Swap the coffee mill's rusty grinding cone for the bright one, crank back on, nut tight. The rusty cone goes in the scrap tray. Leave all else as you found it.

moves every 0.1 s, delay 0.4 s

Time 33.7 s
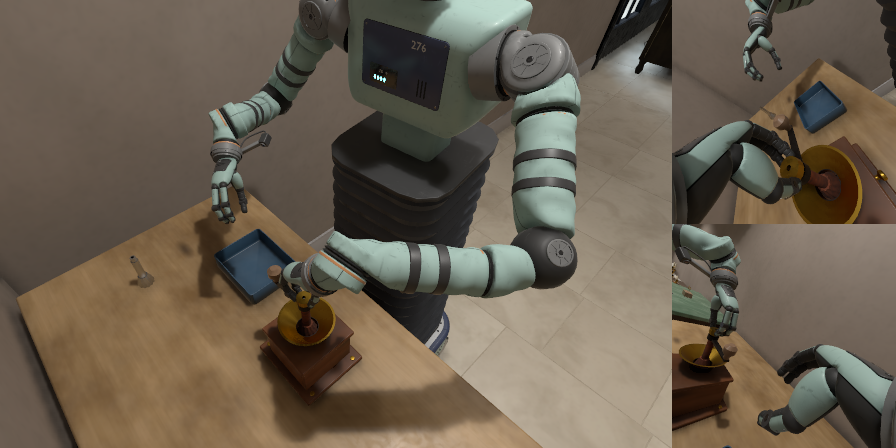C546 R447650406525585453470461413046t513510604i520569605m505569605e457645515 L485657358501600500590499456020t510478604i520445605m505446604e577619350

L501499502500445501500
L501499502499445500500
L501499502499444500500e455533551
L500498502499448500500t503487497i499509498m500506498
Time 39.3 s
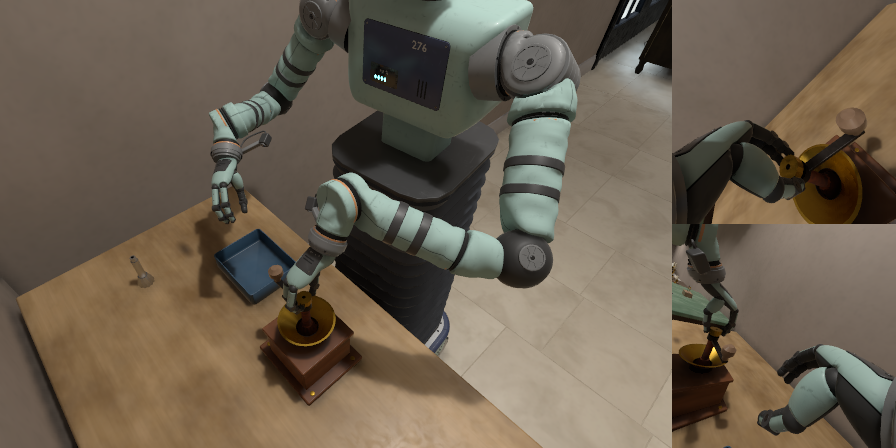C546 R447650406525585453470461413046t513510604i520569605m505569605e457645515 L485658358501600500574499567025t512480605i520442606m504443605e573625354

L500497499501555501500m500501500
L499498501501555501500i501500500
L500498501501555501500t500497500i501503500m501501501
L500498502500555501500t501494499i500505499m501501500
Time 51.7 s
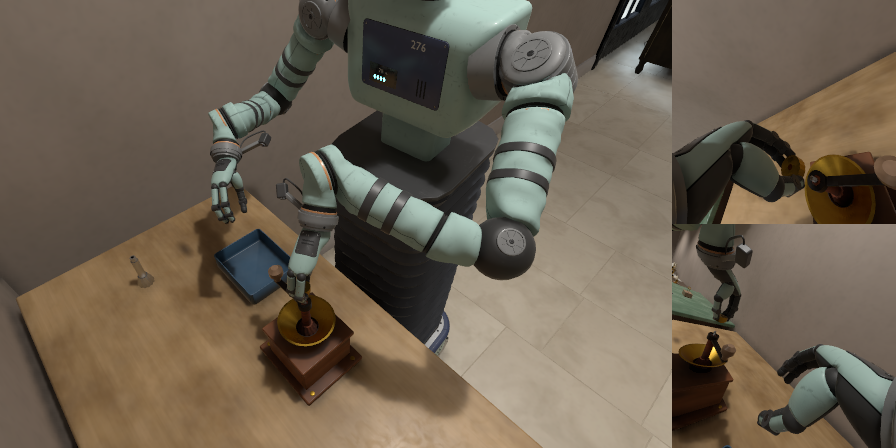C546 R447650406525585453470461413046t513510604i520569605m505569605e457645515 L486647357497600498528503596020t513478604i521445606m506446605e562616352

R513491472508485498500 L509500486494533507500
R514490471508483499500 L509499486494533507500
R514490471507483498500 L509500487493532506500
R515490471507484498500 L509500487493532506500
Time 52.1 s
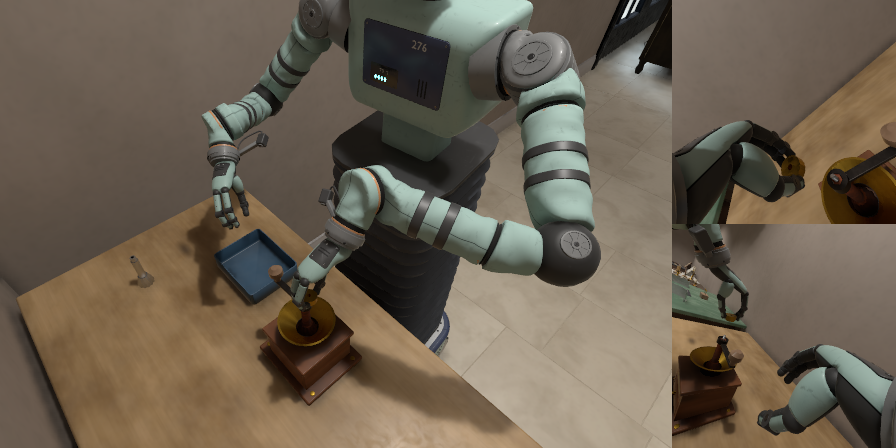C546 R450649400531587461480466408046t513510604i520569605m505569605e450642507 L489647351486599491567516572020t513478604i521445606m506446605e581612346

R514491472507484498500 L509500488494532506500
R511493478506488499500 L507498490496526506500
R507496486504492499500 L504498490497519505500
R506498490503493499500 L503498490496516504500e464436494
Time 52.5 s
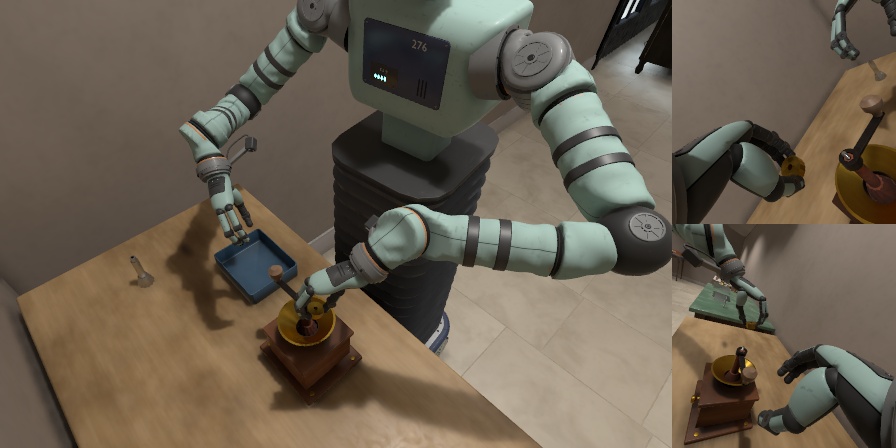C546 R456646388541589480502477403046t513510604i520569605m505569605e439633489 L492647345472596491591529530020t513478604i521445606m506446605e597601344

R506500491502494500500e505497480 L505497488495517504500
R507505492502495500500 L508500486495522504500
R507507494502496500500 L511505482495523503500
R507512498 L514518478497516502500
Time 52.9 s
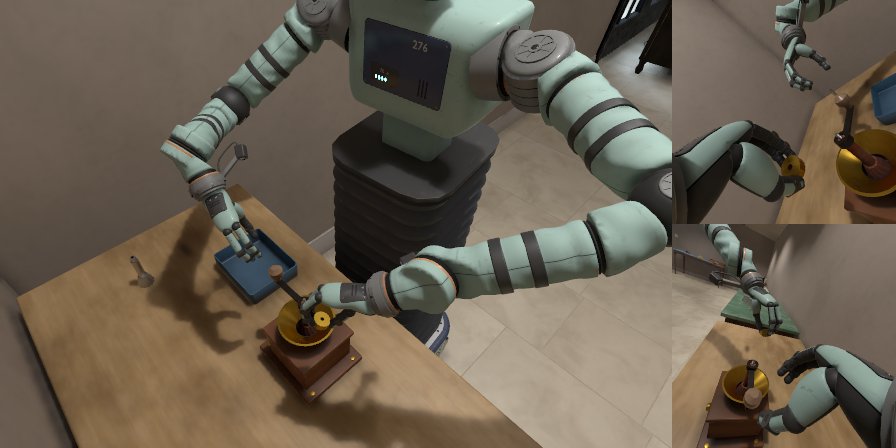C546 R461643378545589497521486403046t513510604i520569605m505569605e437626472 L494648341461592498592538490020t513478604i521445606m506446605e595580340

R505510500 L514521476499508501500e493525497
R503507501 L511517481500503500500
R502503502 L507511489
L503504497
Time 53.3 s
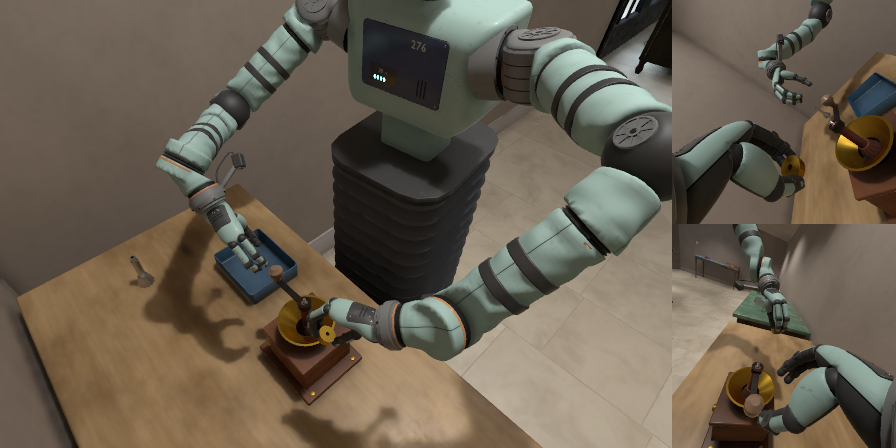C546 R464646374546589504529489405046t513510604i520569605m505569605e439625465 L497649333455589503581542460020t513478604i521445606m506446605e581567340

L500499501
R499499502
hold
hold
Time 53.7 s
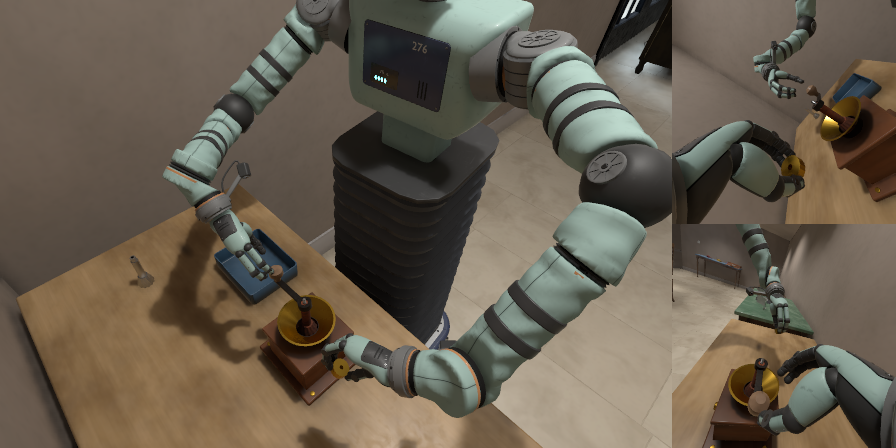C546 R466650373545589504529490405046t513510604i520569605m505569605e440627465 L502657325455589506577543453020t513478604i521445606m506446605e579575339

hold
R500499502 L500498502
hold
hold
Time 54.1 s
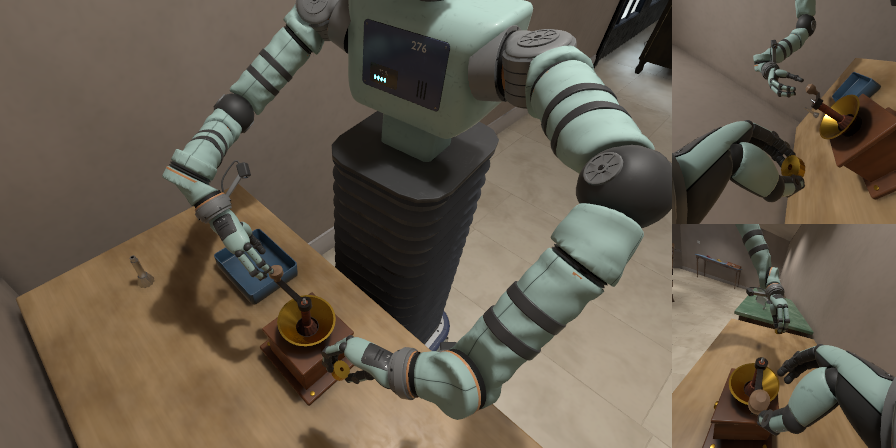C546 R465650374545589504529490405046t513510604i520569605m505569605e440627465 L501657324455589506578542453020t513478604i521445606m506446605e579576339

R502502502t500503500i500498500m500498500 L500498502
R503506502i500499500m500499500
R505510502500500499500t500510499i500496500m500496499 Li497513495
R507513503t500501500i500499500m500499500
R507512503t500507500i500495500m500496500
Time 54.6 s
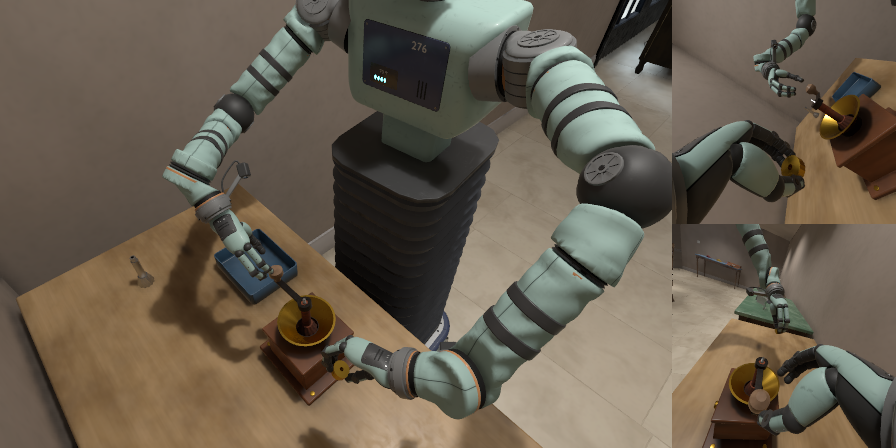C546 R465650374545589504529490405046t513510604i520569605m505569605e440627465 L501657325455589506578542453020t513478604i521445606m506446605e579575339

R506509502500499500500t500498500i500499500m500499500
R504506502t500506500i500497500m500497500
R502503502t500501500i500498500m500498500
R501500501t500503500i500496500m500496500
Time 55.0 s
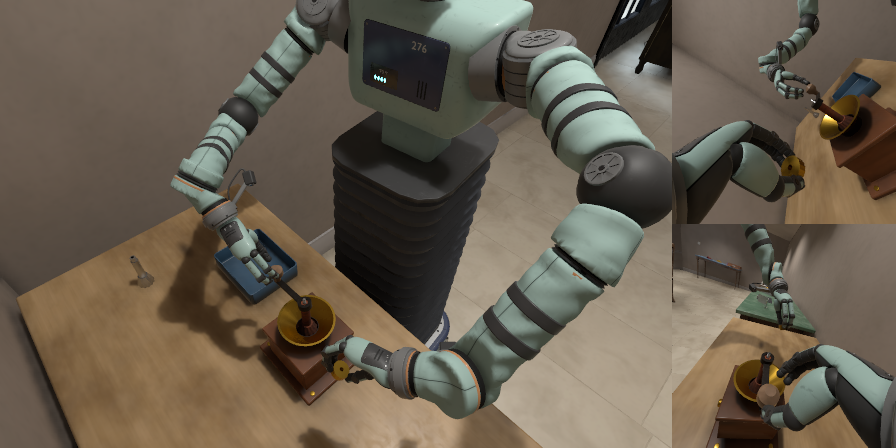C546 R468656374546589504529490405038t513516604i520566605m505566605e442630466 L501657325455589506578542453020t513478604i520445605m506446605e579575339

Rt500503500i500496500m500495500
Ri500496500
Ri500496500m500496500
Rt500503500i500496500m500496500
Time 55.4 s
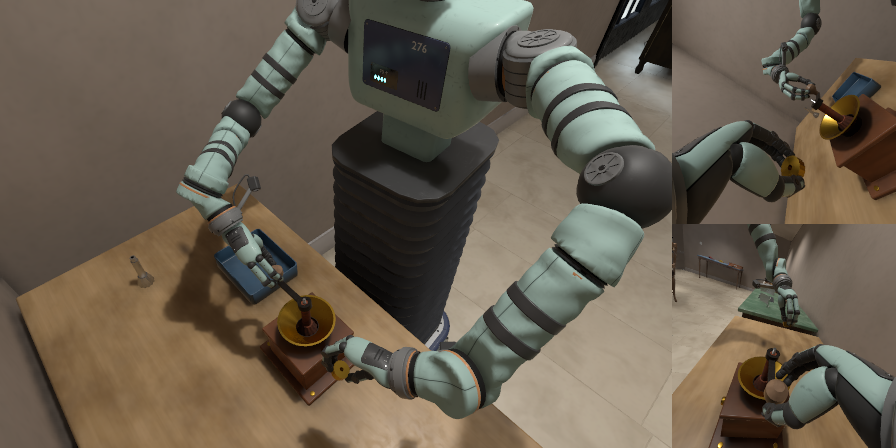C546 R469658375546589505530490405032t513518604i520563605m505563605e444631466 L501657325455589506578542453020t513478604i520445605m506446605e579575339

Rt500498500i500496500m500496500
Rt500499500i500501500m501500500
Rt500507499i500498499m500498499
Rt501516496i499494498m500494497
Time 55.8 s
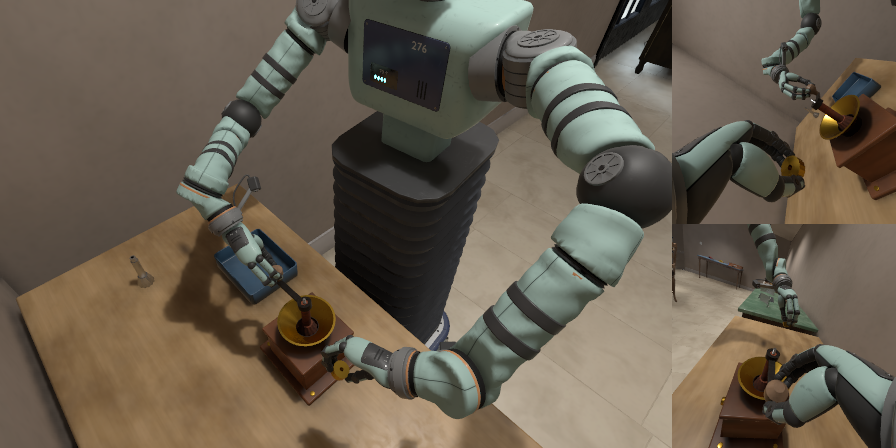C546 R469658374546589505530490405025t513520604i520558605m505558605e444631466 L501657325455589506578542453020t513478604i520445605m506446605e579575339

Rt502521494i499490497m499491496
Rt502518495
R501497501501500501500t502518495i499490498m499491497
R501495501502500502500
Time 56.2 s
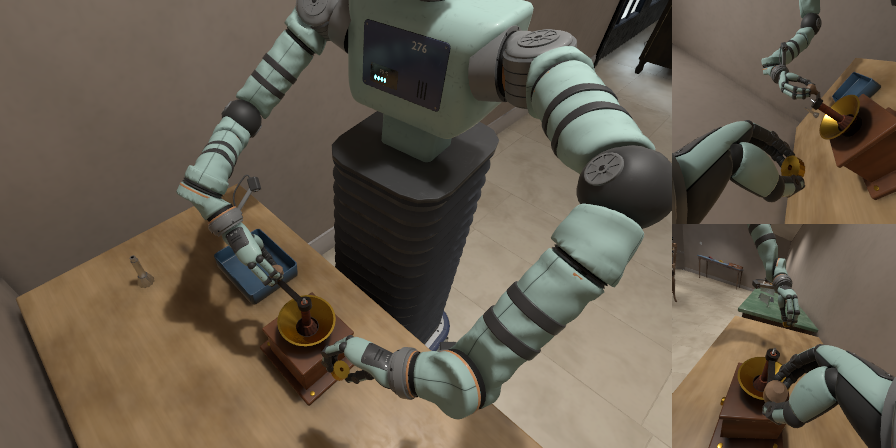C546 R469658374546589505530490405024t513521604i520557605m506557605e444631466 L501657325455589506578542453020t513478604i520445605m506446605e579575339

R501494501502500503500m500491497
R501494501502500503500t501518494
R501494501502501503500
R501493500502500503500
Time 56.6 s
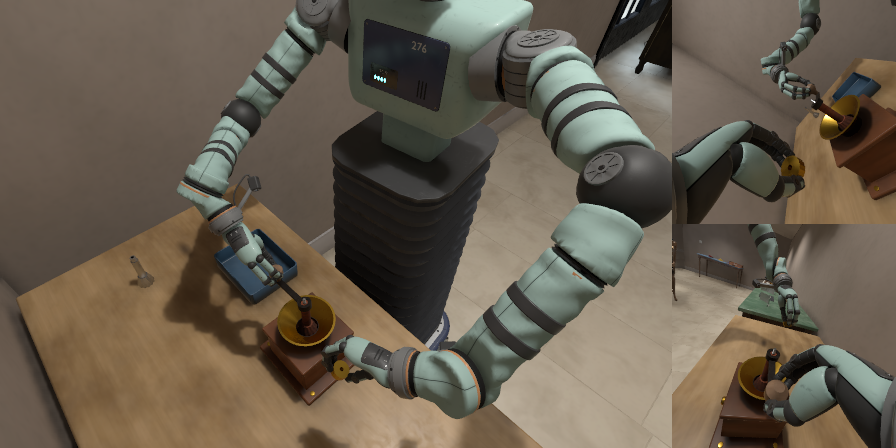C546 R469658374545589506530491405021t513522604i520556605m505556604e443631466 L501657325455589506578542453020t513478604i520445605m506446605e579575339

R501491501502500502500
R501487501502500501500
R500483501
R499478502500501500500
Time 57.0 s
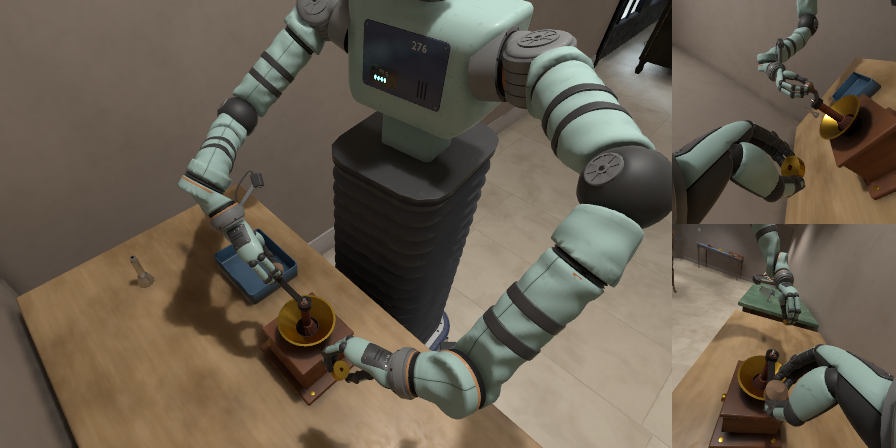C546 R470656374541591509529496405021t513523604i520556605m505556605e442629465 L501657325455589506578542453020t513478604i520445605m506446605e579575339

R496475503500503500500
R488481505500509500500
R480489507500515500500
R473496509500519500500e494504521
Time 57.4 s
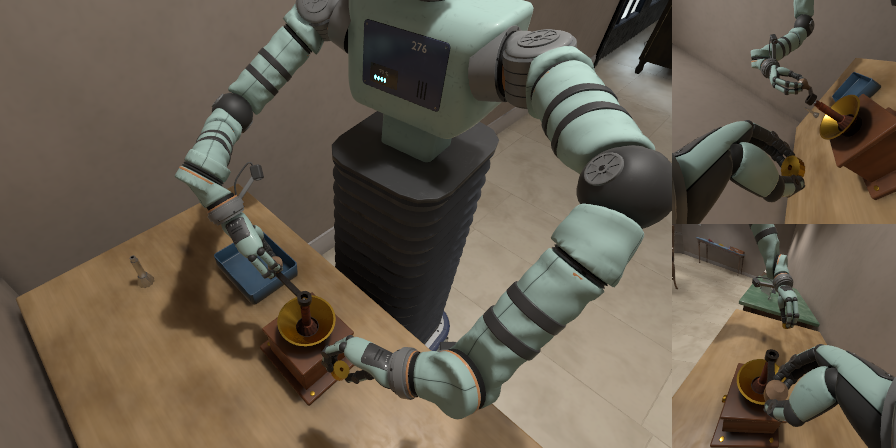C546 R470650374540591511529498404021t513523604i520557605m505556605e440626463 L501657325455589506578542453020t513478604i520445605m506446605e579575339

R469501511499523500500
R467503511499524500500
R467502510500524500500
R468502510500524500500
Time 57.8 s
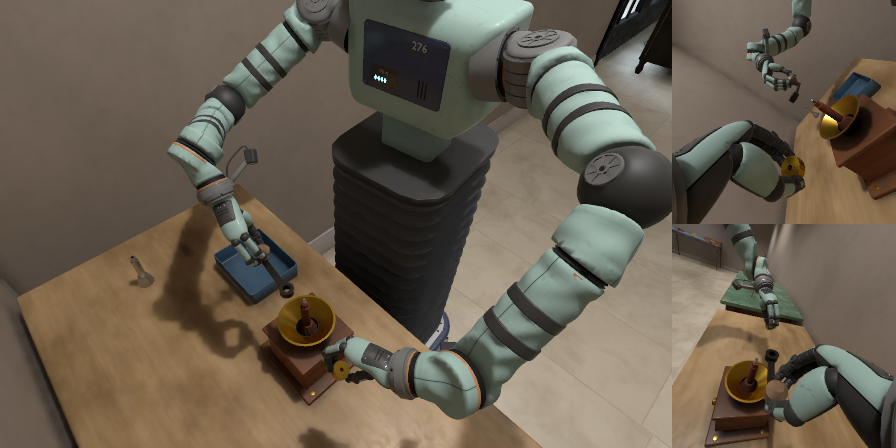C546 R463644376540591504513499401021t513523604i520557605m505556605e436622466 L501657325455589506578542453020t513478604i520445605m506446605e579575339

R469504510500524500500
R471509509500522500500
R474515508500519500500
R481528505500512500500
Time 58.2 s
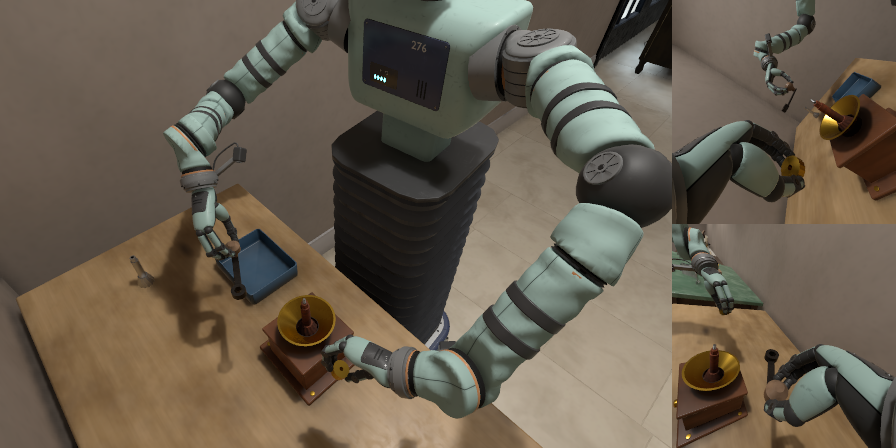C546 R448645379539591489476498403021t513523604i520557605m505556605e434625477 L501657325455589506578542453020t513478604i520445605m506446605e579575339

R487542503500506500500
R491552502
R493555502
R494555501500500501500i498489496
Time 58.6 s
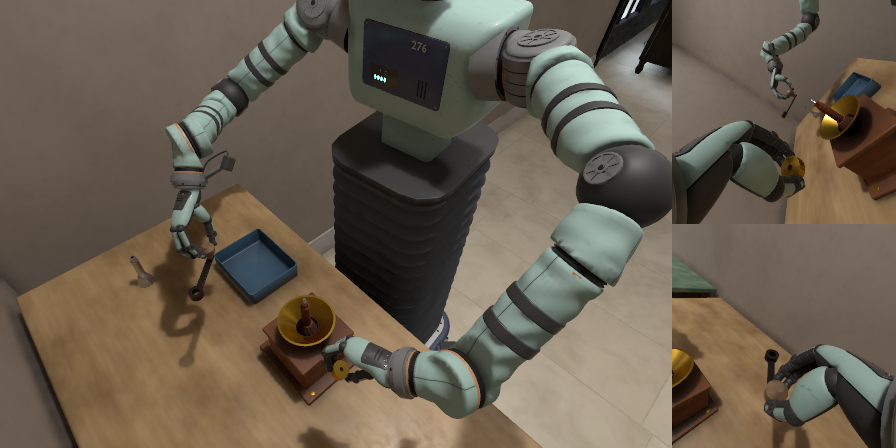C546 R436651382535591477448498415021t513523604i520557605m505556605e434627484 L501657325455589506578542453020t513478604i520445605m506446605e579575339

R494553501
R496546501
R499538501
R500527501
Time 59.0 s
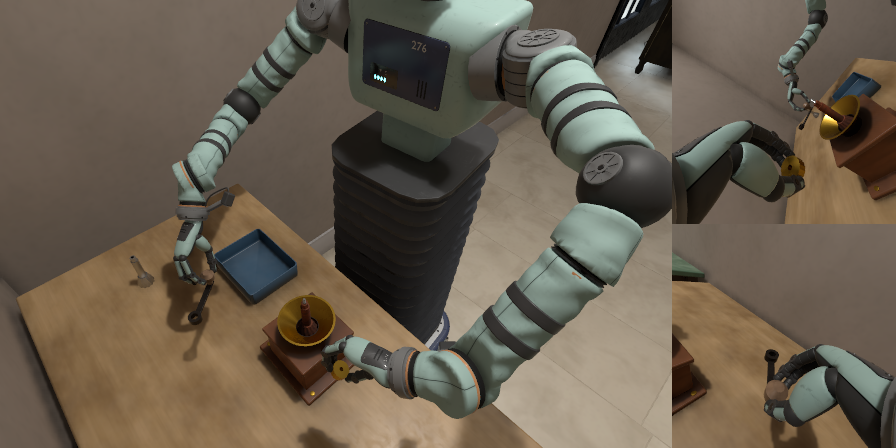C546 R431675382534591476445499416021t513523604i520557605m505556605e440635486 L501657325455589506578542453020t513478604i520445605m506446605e579575339

R500515501
R500506501
hold
R501498501
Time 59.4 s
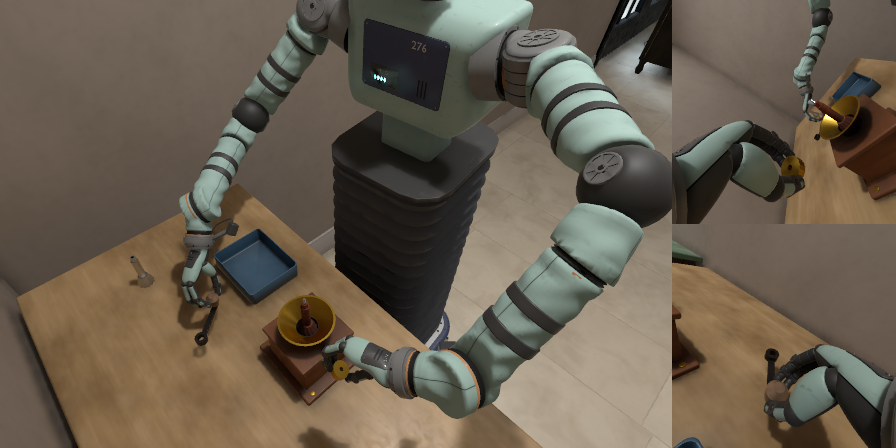C546 R430694382534591477445499416021t512522604i520556605m505556605e445639483 L501657325455589506578542453020t513478604i520445605m506446605e579575339

hold
hold
R501502501
R500505501
R500506501
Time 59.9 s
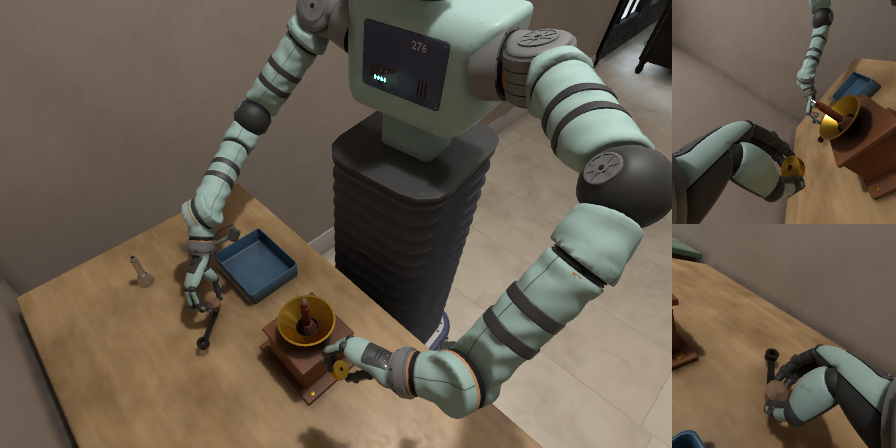C546 R430697382534591477445499416021t512522604i520556605m505556605e447639481 L501657325455589506578542453020t513478604i520445605m506446605e579575339

R500507501501500500500
R500505501
R500502501t502514496i499493498m500494498 Lm500507497
R501500501t501505499i500498499m500498499
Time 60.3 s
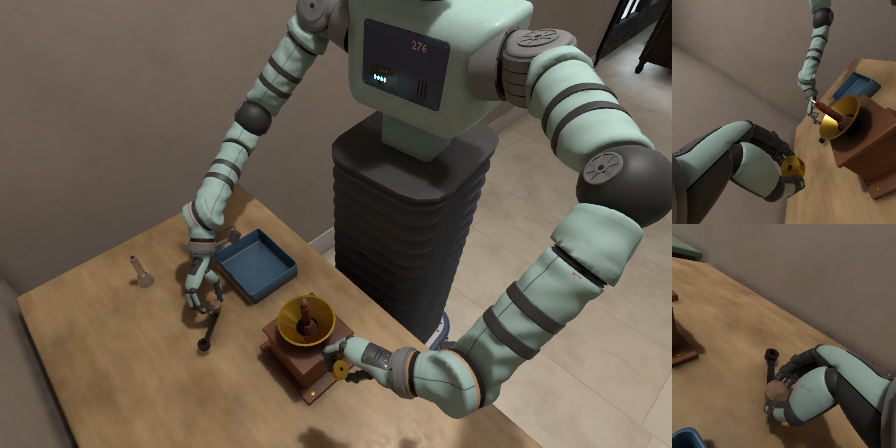C546 R429699382534591476445499416021t512522604i520556605m505556605e447640481 L501657325455589506578542453020t513478604i520445605m506446605e579575339

Rt500499500i500501500m500501500
Rt500499500i500501500m500501500
Rt500498500i500501500m500502500
Rt500498500i500502500m500502500
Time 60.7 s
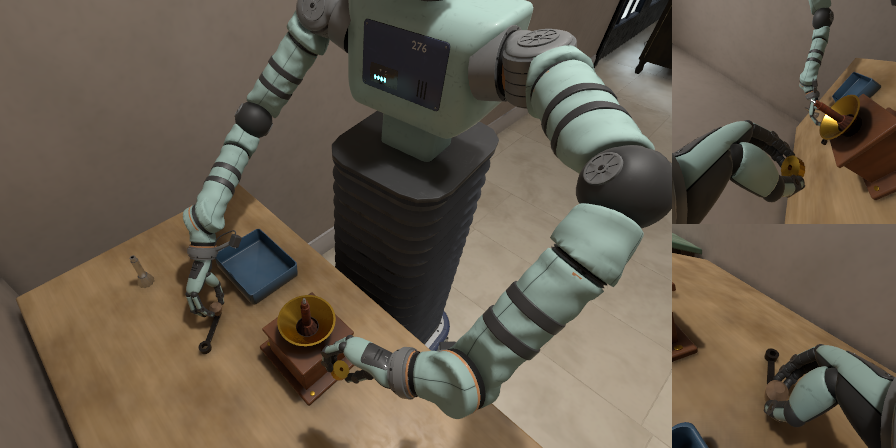C546 R429702382534591477445500416021t512522604i520556605m505556605e448640479 L501657325455589506578542453020t513478604i520445605m506446605e579575339

R500498501t500494500i500506500m500506500
R500496502t500493500i500507500m500507500
R499493502
R498487502500500499500t500497500
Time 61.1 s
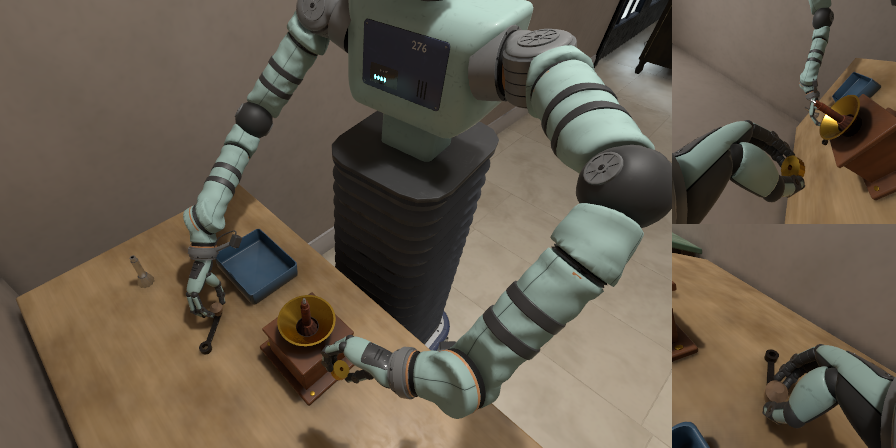C546 R430702382534591477445500416026t512520604i520558605m505558605e448640479 L501657325455589506578542453020t513478604i520445605m506446605e579575339

R498479502499499499500t500502500i500498500m500498500
R499469502499496499500t501507500
R500459502499494498500t500503500i500498500m500499500
R501450501498492496500t500505500i500498500m500498500
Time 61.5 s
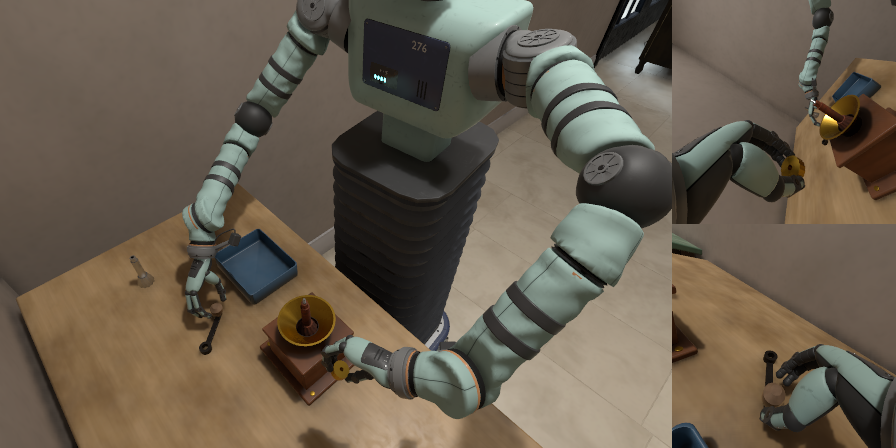C546 R429700383534591477445500416039t512514604i520565605m505565605e447640480 L501657325455589506578542453020t513478604i520445605m506446605e579575339

R502444500498490496500t500498500i500500501m500500501
R507445497498490496500
R513449494498491496500t500498500
R525459490499494497500
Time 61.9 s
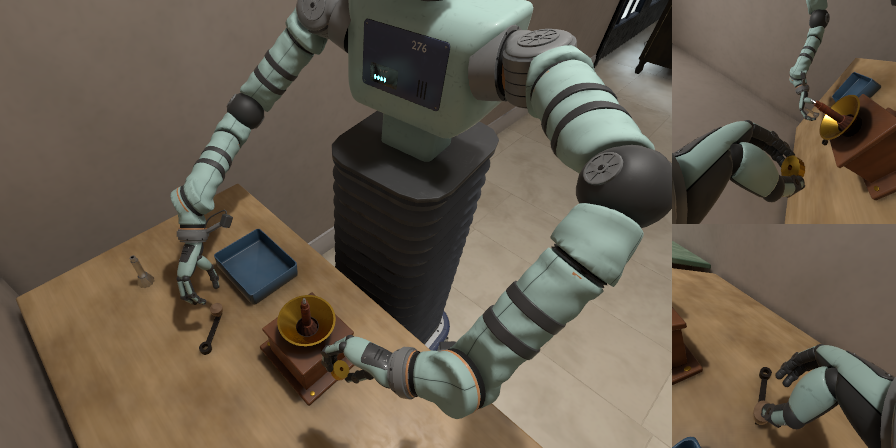C546 R429685383537590478451500413033t513518604i520563605m505563605e442636483 L501657325455589506578542453020t513478604i520445605m506446605e579576339

R536469485500496498500
R545477480i500500499e506502479
R552482478m500500499e512506475
R554484478
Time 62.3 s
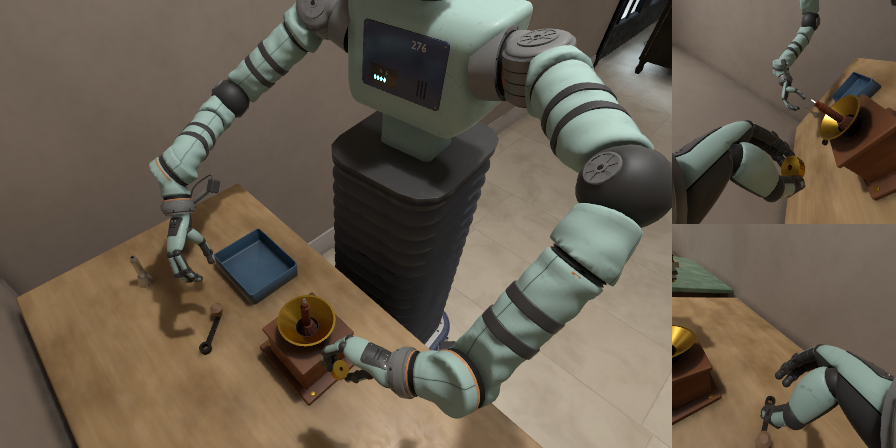C546 R433663381545587481463499407034t513516604i520563606m505563606e435628484 L501657325455589506578542453020t513478604i520445605m506446605e579576339

R553485478
R548491480
R541497483
R531505488
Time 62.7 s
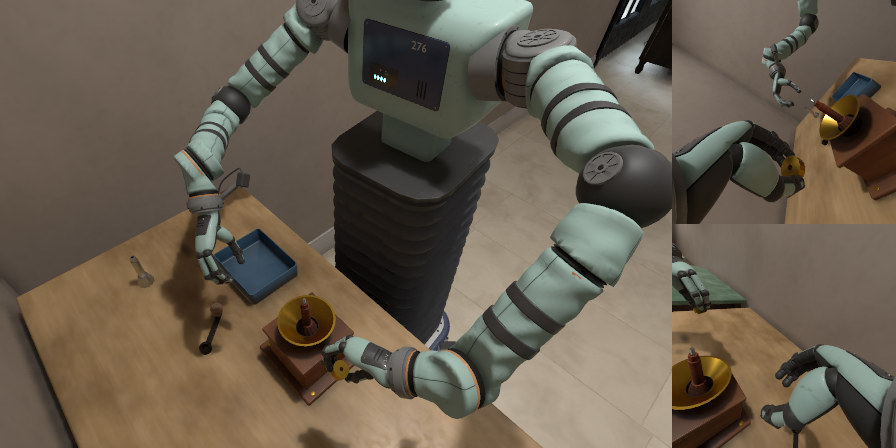C546 R453654372546587483465500406034t513516604i520563605m505563605e436628476 L501657325455589506578542453020t513478604i520445605m506446605e579575339

R522510493
R513510497
R506507500
R502503501
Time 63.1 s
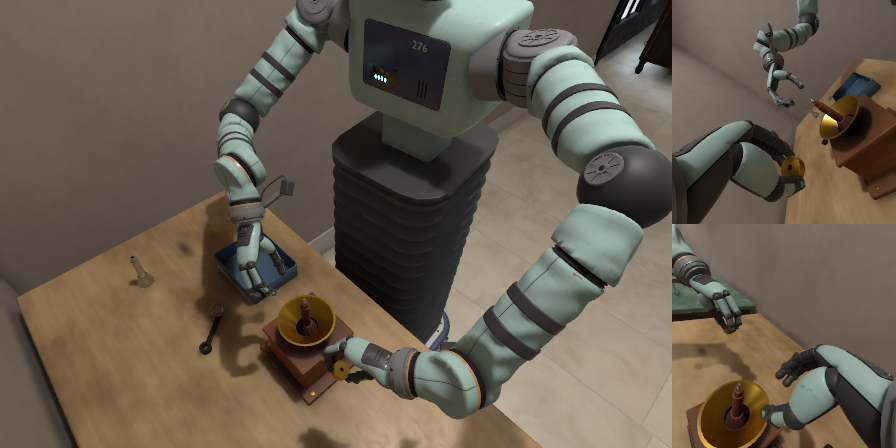C546 R473652363546587483465500406034t513516604i520563605m505563605e443629464 L501657325455589506578542453020t513478604i520445605m506446605e579575339

hold
hold
hold
hold
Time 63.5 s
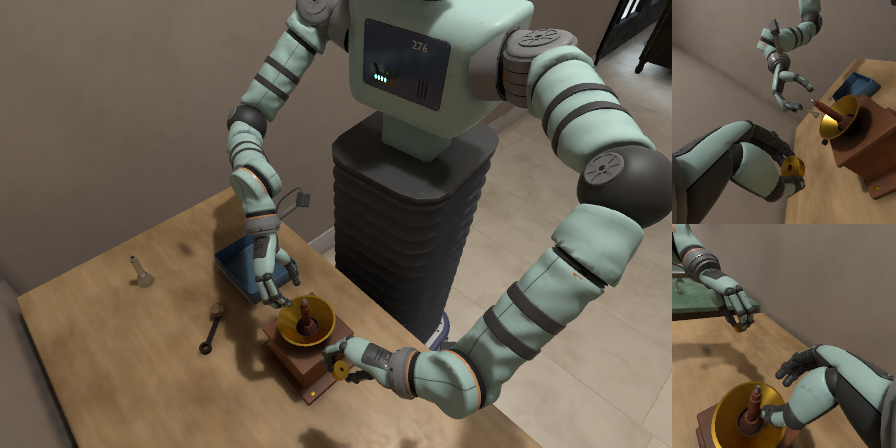C546 R478656361546587483465500406034t513516604i520563605m505563605e447632461 L501657325455589506578542453020t513478604i520445605m506446605e579575339

hold
R499498502
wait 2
R500499502
hold
R501500502t500501500
R503503501t500506499i499498500m500498500
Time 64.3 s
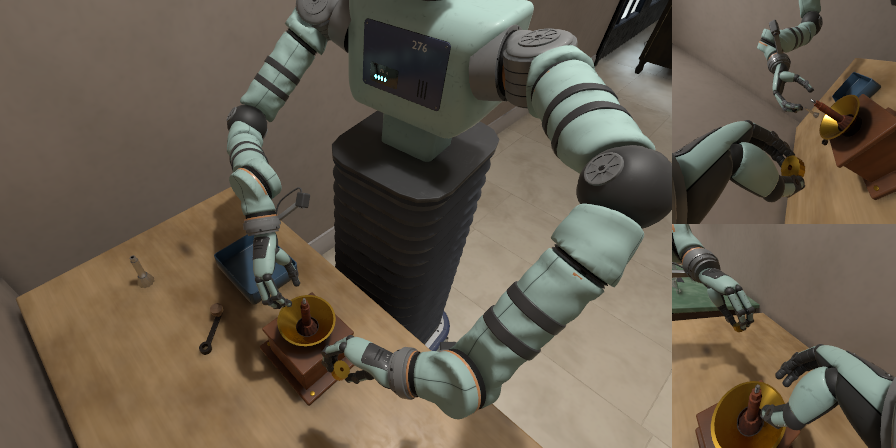C546 R478656361546587483465500406034t513516604i520563605m505563605e448632461 L501657325455589506578542453020t513478604i520445605m506446605e579575339

R505508499499500500500t500502500i500499500
R507513498t500504500i500498500
R508514498t501510498i500495499m500495499
R508513498t500500501i500500501m500499500
R506511499500500499500t500506499i499497500m500496499
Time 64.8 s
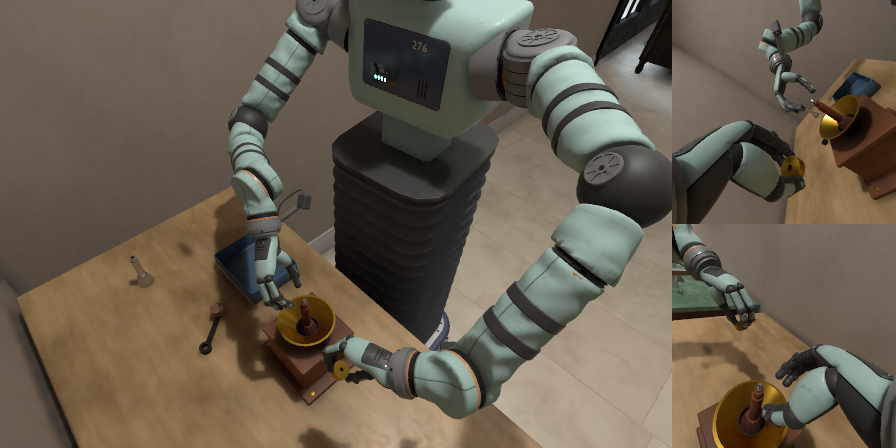C546 R479658361546587483465500406031t513519604i520562605m505562605e448633462 L501657325455589506578542453020t513478604i520445605m506446605e579575339

R505509500t499494501i500501501m500501501
R504505500
R502503501m500502501
Rt500504500i500495500m500496500
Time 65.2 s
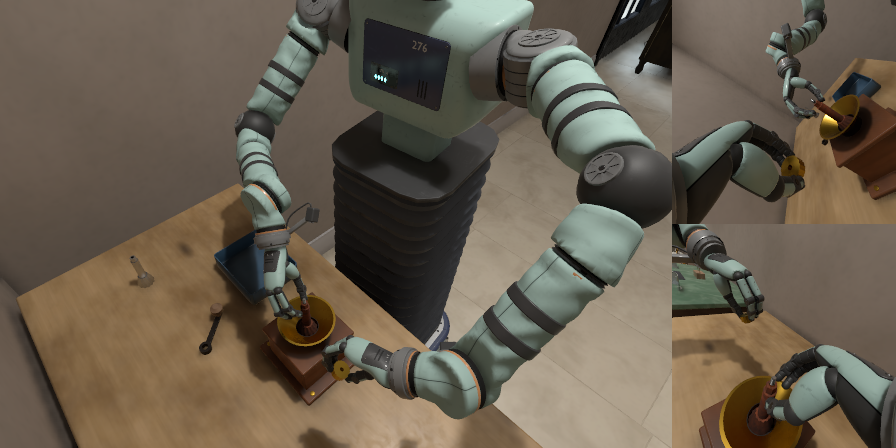C546 R482664359547587482465500406023t513524604i520560605m505559604e452635461 L501657325455589506578542453020t513478604i520445605m506446605e579575339

Rt500505500i500494500m500495500
Ri500494500m500495500
Rt500504500i500494500m500495500
R500499501t500503500i500494500m500495500
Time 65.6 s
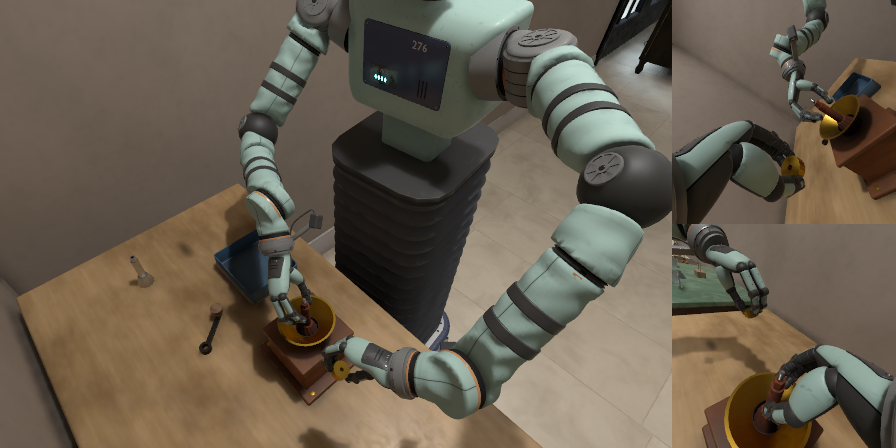C546 R484667359547586482465500406027t512519604i520560606m505559605e453636461 L501657325455589506578542453020t513478604i520445605m506446605e579575339

Rt500503500i500494500m500495500
Rt500499500i500494500m500495500
Rt501500500i500498499m500499500
Rt501507498i499495498m500497498
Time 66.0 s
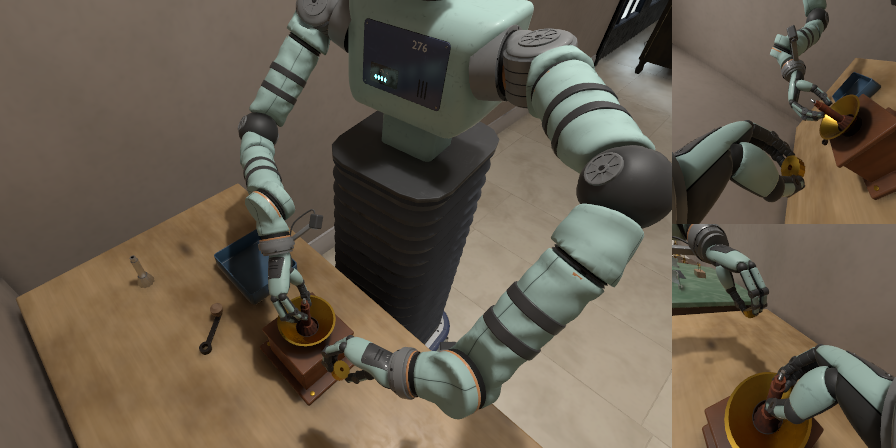C546 R484667359547586482465500406015t513525604i520553606m505553605e453636461 L501657325455589506578542453020t513478604i520445605m506446605e579575339

Rt501516495i498493497m500495497
Rt502520493i498491496m500492496
hold
R500497502i498490497
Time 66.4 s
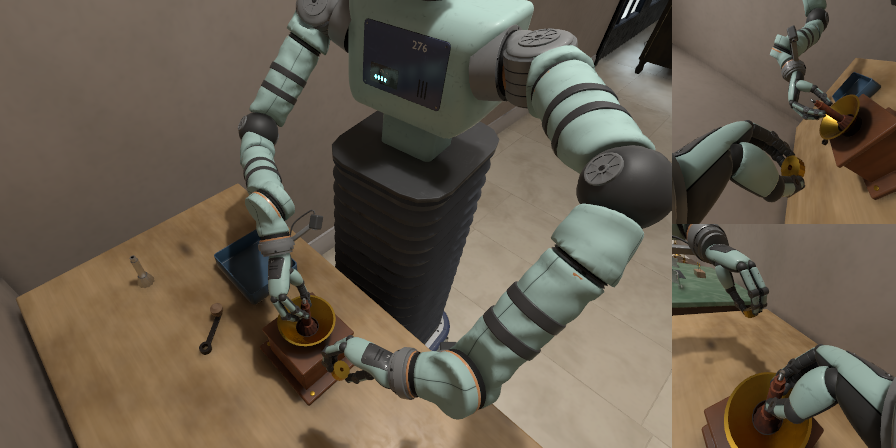C546 R484667358547586482465500406012t513524605i520549606m505550606e454636460 L501657325455589506578542453020t513478604i520445605m506446605e579575339

R500495502
R500488502
R500478502t502515495i498492496m499494497
R500467502t502512496i499493497m499495498 Lt501480493i498512496m499507498
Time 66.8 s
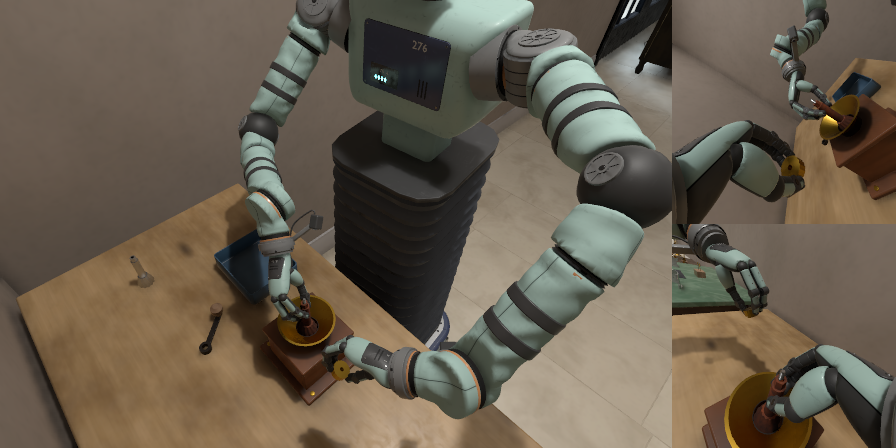C546 R484667359547586482465500406009t513527604i520548605m506549605e454636461 L501657325455589506578542453020t513478604i520445605m506446605e579575339

R500458502t502514496i499492497m499494498
R500451502t502516495i498491497m499493497
R500449502t503518493i498490496m500492496
R498454504500501500500
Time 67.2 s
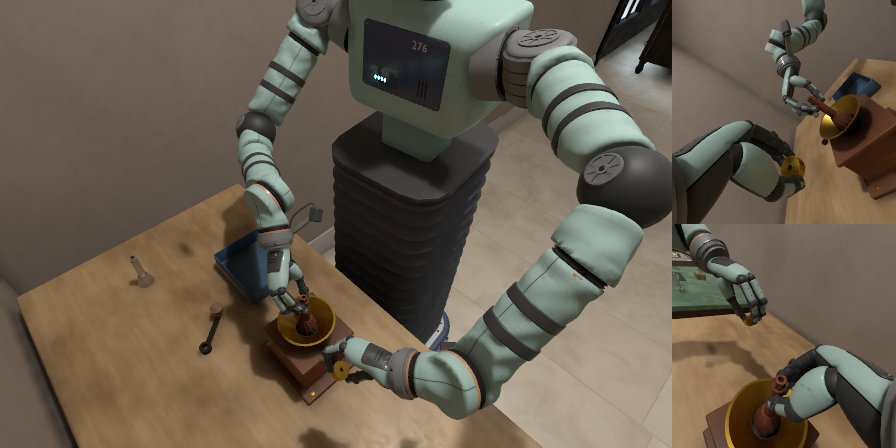C546 R484661359547586482465500406009t512527604i520549606m506549605e452635460 L501657325455589506578542453020t513478604i520445605m506446605e579575339

R496461508500504500500
R492477516500510500500t503517494
R485497526500518500500
R480512534500523500500
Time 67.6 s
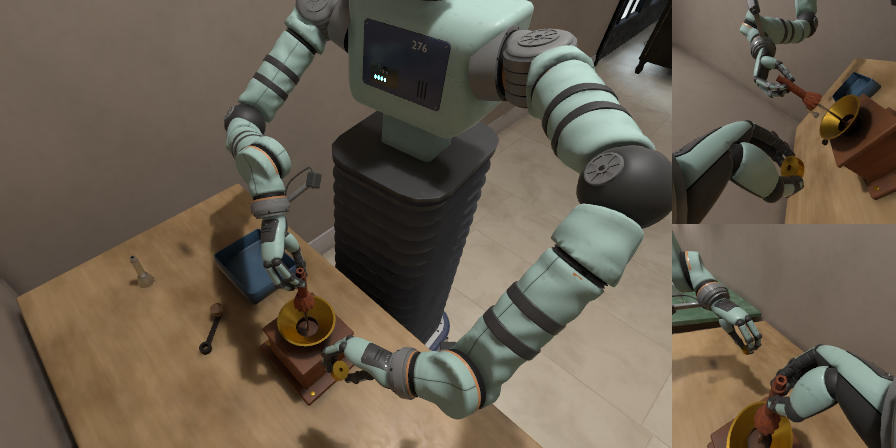C546 R484641359547587482464500407008t512528604i520548606m505550605e448628456 L501657325455589506578542453020t512478604i520445605m505446605e579575339

R478520538500526499500
R478523539500527499500
R478524539500527500500
R478525538501527500500
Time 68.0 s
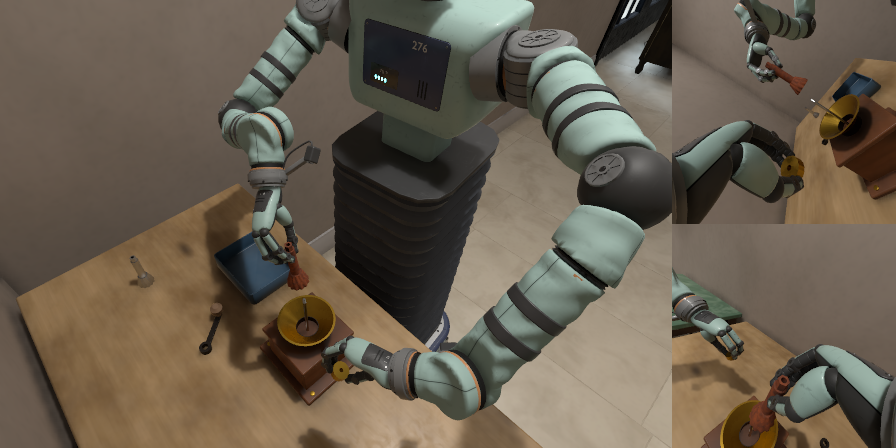C546 R479635366542587473446499416008t512528604i521548605m506550605e444627459 L501657324455589506578543453020t512478604i520445605m505446605e579575339

R478525538501528500500t505517493
R479525538501527501500
R480526537501526501500
R480528534500521500500 Lt503480494m500508497
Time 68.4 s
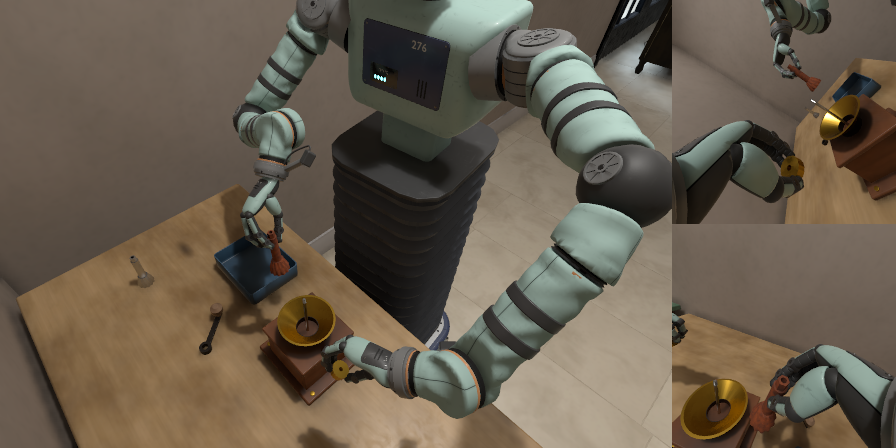C546 R468645382529586458417500444008t512528604i521548605m506550605e447638475 L501657325455589506578542453020t512478604i520445605m505446605e579575339

R482530531500514500500e504503532
R484531527501508500500e495497532
R485531524e491493530
R488526519e491492525
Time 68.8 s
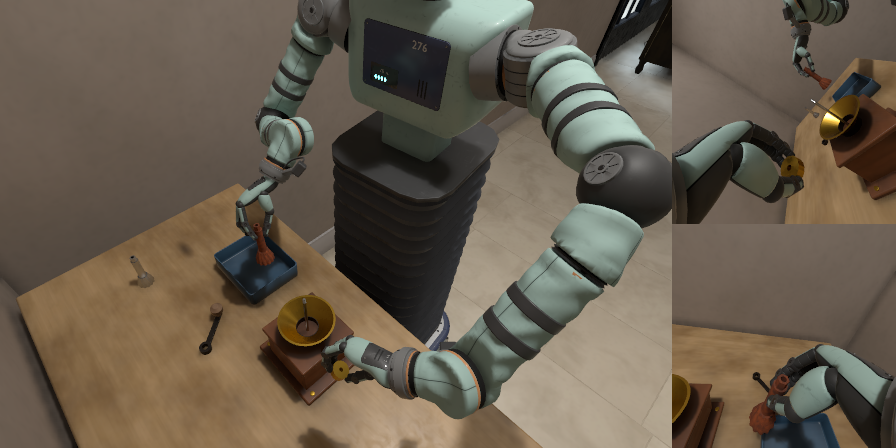C546 R458657398511586450402500479008t513528604i521548605m506550605e457648489 L501657325455589506578542453020t512478604i520445605m505446605e579576339

R492518514e494493517
R496509508e497496509
R499503504e498498503
hold
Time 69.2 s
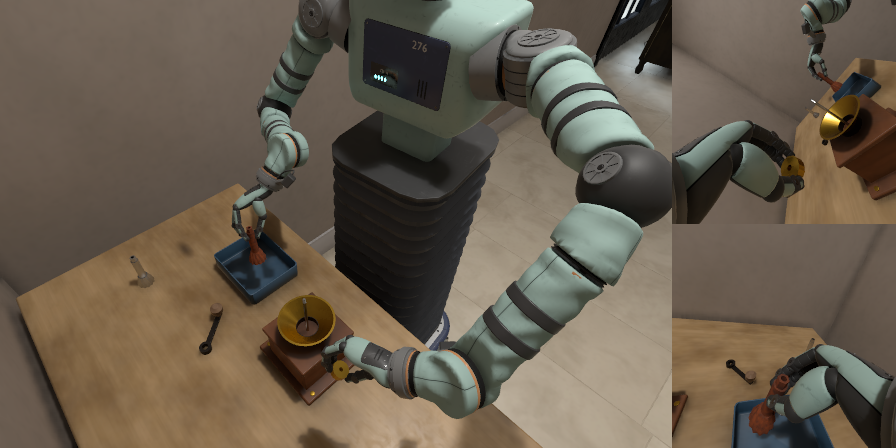C546 R451671409506586450401500489008t513528603i521548605m506550605e457647504 L501657325455589506578542453020t513478604i520445605m505446605e579576339

hold
hold
hold
hold
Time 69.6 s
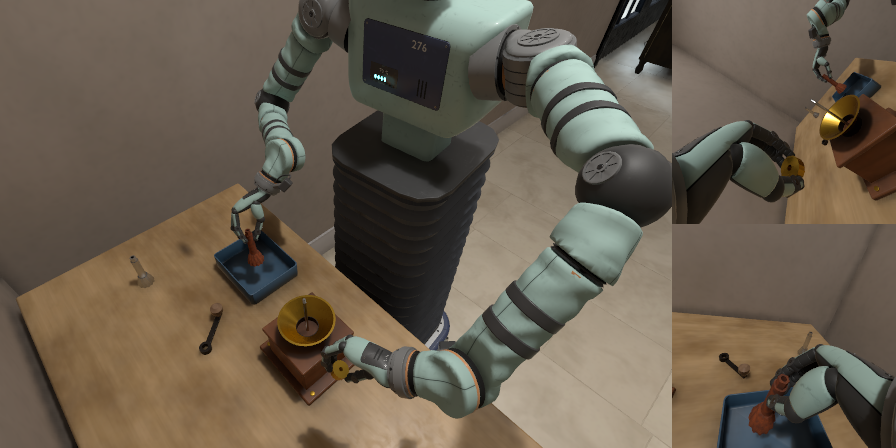C546 R449675411506586450401500489008t513528603i521548605m506550605e455645509 L501657325455589506578542453020t513478604i520445605m505446605e579576339

R501498501
hold
hold
R501503500500500501500
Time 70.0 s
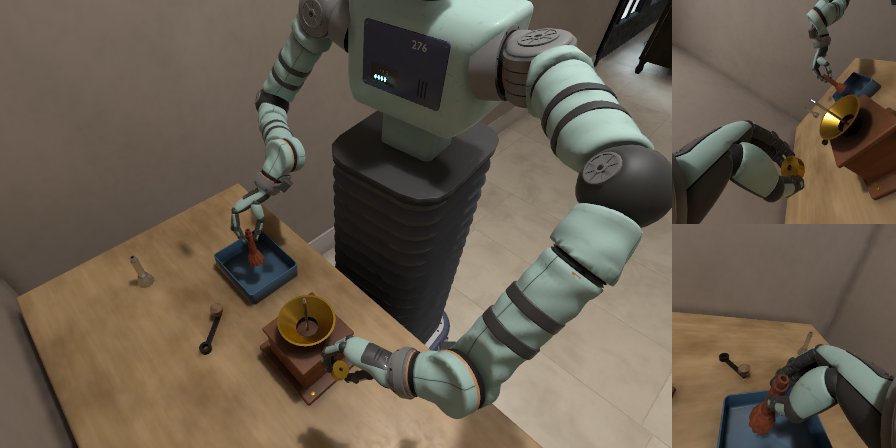C546 R449675411506586450401500489008t513528603i521548605m506550605e455645509 L501657325455589506578542453020t513478604i520445605m505446605e579576339

R501509500501500502500
R502516499503500502500
R503522499504500502500
R502523499503500503500e502503493
R502520499502500502500e501502493
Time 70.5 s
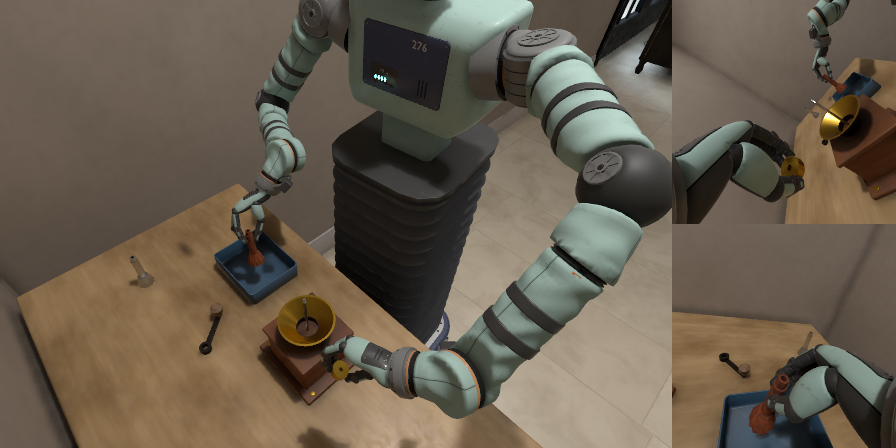C546 R449676411505587450401500489008t513528603i521548605m506550605e455645508 L501657325455589506578542453020t513478604i520445605m505446605e579576339

R502514499502500501500e501501495
R501508501
R500504501
R500503501t502512496i497492497m499494497
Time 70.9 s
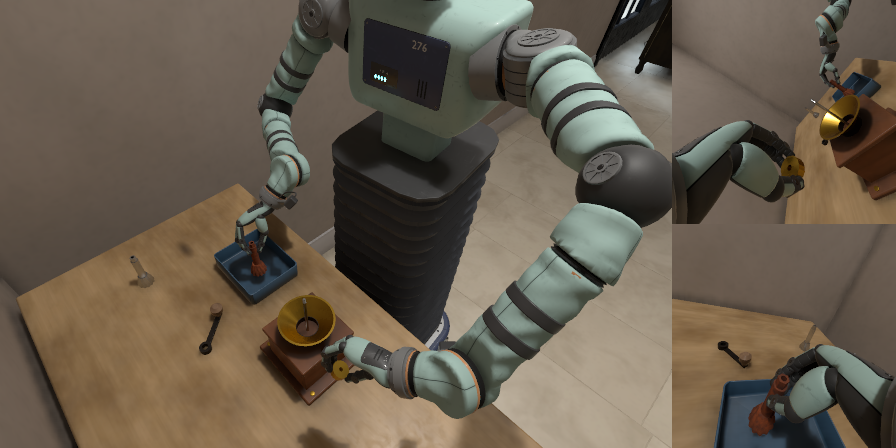C546 R450685410502589455401496489008t513528603i521548605m506550605e457647506 L501657325455589506578542453020t513478604i520445605m505446605e579576339

Rt501504499i499497499m500498499
Rt500499500i500501500m500501500
Rt500499500i501501500m500502500
Rt500499500i500502500m500503500
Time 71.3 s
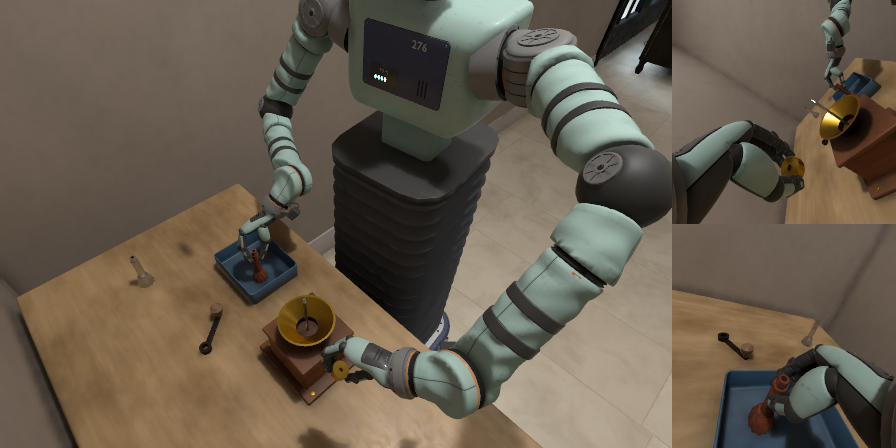C546 R450691410501590456401496489008t514528603i521548605m506550605e457647504 L501657325455589506578542453020t513478604i520445605m505446605e579576339

Rt500498500i500502500m500503500
Ri500502500
R500496503t500491500i500511499m500508500
R500493505t499487500i499517498m500512500
